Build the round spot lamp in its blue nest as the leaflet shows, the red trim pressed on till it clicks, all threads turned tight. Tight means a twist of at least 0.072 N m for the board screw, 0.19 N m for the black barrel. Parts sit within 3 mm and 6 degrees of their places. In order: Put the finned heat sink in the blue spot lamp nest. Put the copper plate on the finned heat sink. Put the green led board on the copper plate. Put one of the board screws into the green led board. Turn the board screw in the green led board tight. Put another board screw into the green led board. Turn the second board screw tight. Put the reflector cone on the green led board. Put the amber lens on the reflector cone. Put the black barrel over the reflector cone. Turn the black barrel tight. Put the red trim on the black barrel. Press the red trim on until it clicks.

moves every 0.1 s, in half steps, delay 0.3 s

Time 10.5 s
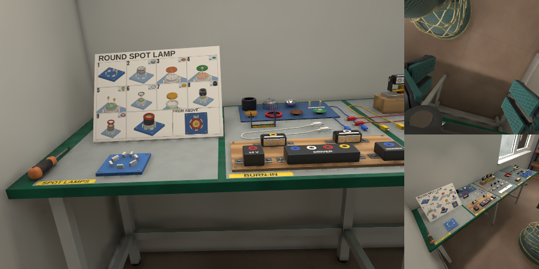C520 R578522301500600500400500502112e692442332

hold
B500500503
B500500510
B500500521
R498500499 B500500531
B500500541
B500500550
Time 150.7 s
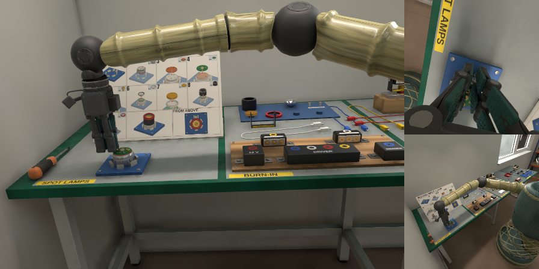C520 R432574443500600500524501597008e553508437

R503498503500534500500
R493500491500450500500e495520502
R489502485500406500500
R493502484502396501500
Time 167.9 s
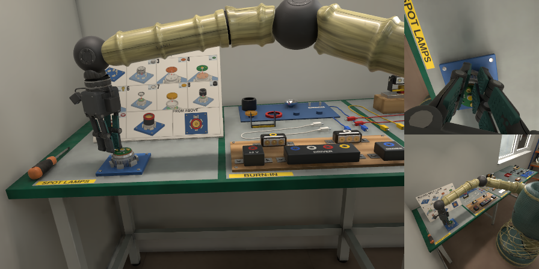C520 R433574444500600500533500594014e553507437

R507498481499392502500
R509498482499394502500
R507500488500428500500
R502502494500472500500
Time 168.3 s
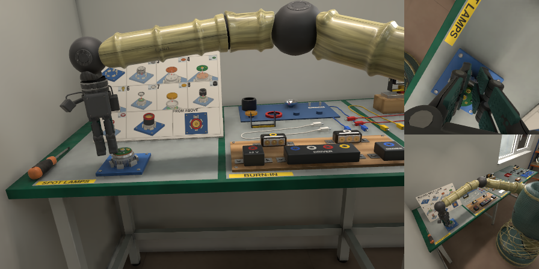C520 R433573439500600500454500589014e554510439

hold
hold
R501498503
hold
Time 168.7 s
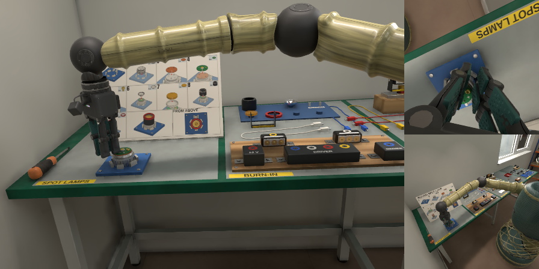C520 R434574438500600500428500569014e555511440

hold
R502500501
hold
hold
hold
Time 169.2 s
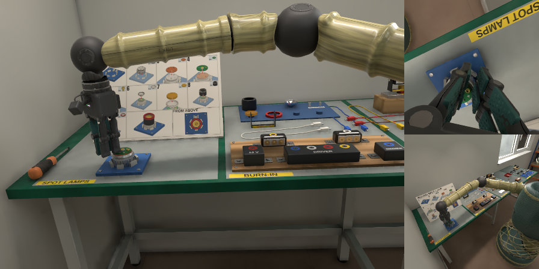C520 R434573438500600500428500570014e555510440

R497500501501512498500
R497500503501520498494
R499500502500514500500
hold
R500498500500502500497
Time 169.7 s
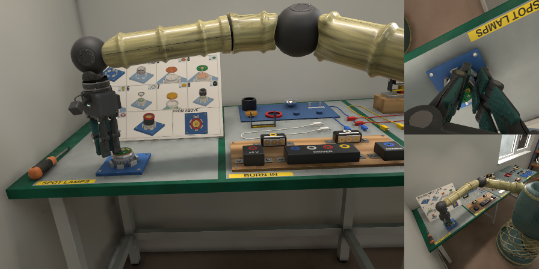C520 R434574438500600500432500574014e554510439

R500500500
hold
R500498500500506500500
R496498505500540500500
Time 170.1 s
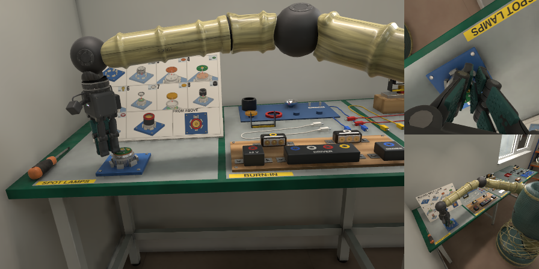C520 R434574439500600500436500577008e554510440

R493498512500578500500
R494498515500594500500
R498500516501590498500
R499502513500566500507
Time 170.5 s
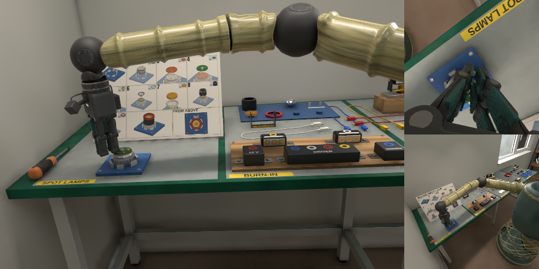C520 R433574440500600500462500592007e553510439

R499502508500540500500
R501502503502520501500
hold
R500502500500500500500
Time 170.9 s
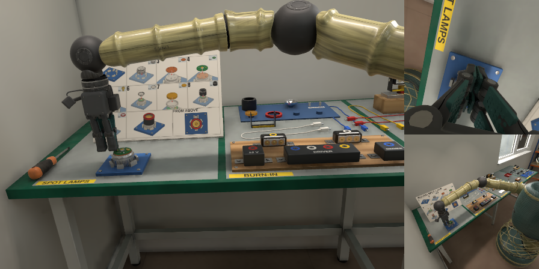C520 R432573443500600499509501600004e553509437

hold
hold
R500500500500500500500
hold
